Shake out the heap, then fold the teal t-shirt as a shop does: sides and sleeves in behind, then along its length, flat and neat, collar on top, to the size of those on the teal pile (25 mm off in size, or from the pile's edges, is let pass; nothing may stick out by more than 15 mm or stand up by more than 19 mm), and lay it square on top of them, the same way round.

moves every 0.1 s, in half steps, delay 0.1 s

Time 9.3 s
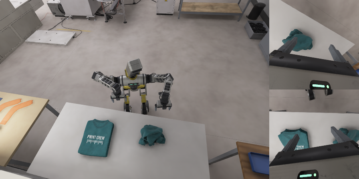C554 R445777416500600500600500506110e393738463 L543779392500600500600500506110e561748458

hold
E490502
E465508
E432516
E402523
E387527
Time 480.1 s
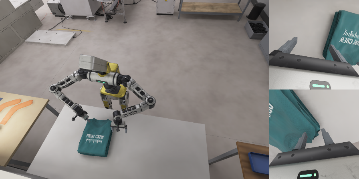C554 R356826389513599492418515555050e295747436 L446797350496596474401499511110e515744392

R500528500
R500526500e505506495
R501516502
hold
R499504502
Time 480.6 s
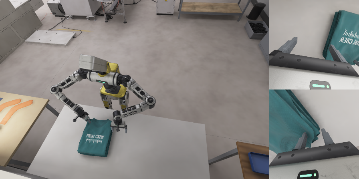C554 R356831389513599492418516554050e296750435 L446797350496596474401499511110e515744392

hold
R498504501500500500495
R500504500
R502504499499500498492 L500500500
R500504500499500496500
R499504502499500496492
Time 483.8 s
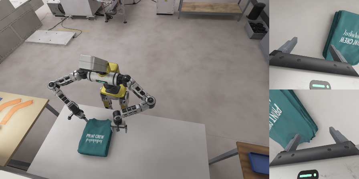C554 R348818388516598485414521547110e290744443 L446797350496596474401499511110e515744392

R465466485494486510500e491472513
R463466486494486510500e493472512
R463464486494488510500e494482514
R463464486494488510500
R465466485494486510500
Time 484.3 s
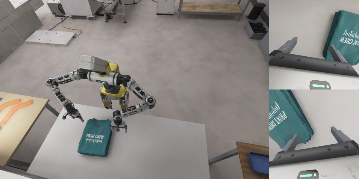C554 R338809384509598481408515535110e288738447 L446797350496596474401499511110e515744392

R465466485494486510500
R467468486496488507500
R479480491497494505500
R493492496499498502500
hold
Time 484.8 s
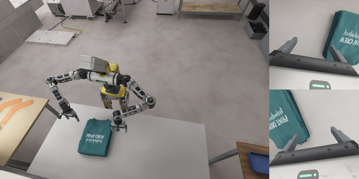C554 R331801381504597478404510526110e287736450 L446797350496596474401499511110e515744392

R500500500
hold
hold
hold
hold
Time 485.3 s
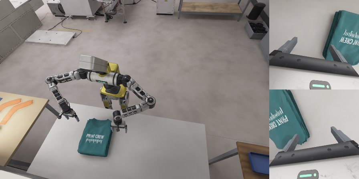C554 R331801381504597478404510525110e287736450 L446797350496596474401499511110e515744392

hold
hold
hold
hold
hold
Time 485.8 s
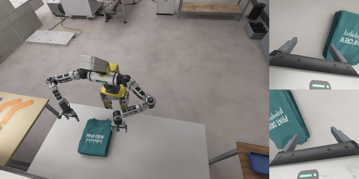C554 R331801381504597478404510525110e287736450 L446797350496596474401499511110e515744392

done
